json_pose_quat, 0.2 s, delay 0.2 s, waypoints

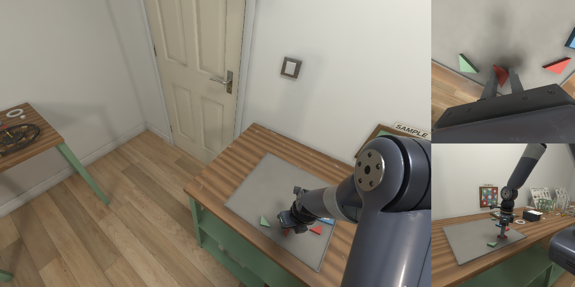R 410 193 39, 7 8 -99, 75 -66 0, 27. Base. Camera 4 207 771, 55 46 -70, 65 -76 0
{"arm": {"position": [0.410, 0.193, 0.039], "rotation": [0.021, -0.909, -0.412, -0.050], "gripper": 0.027}, "base": [0.000, 0.000, 0.000]}

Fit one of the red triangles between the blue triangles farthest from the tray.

{"arm": {"position": [0.422, 0.179, 0.058], "rotation": [0.021, -0.910, -0.412, -0.049], "gripper": 0.023}, "base": [0.000, 0.000, 0.001]}
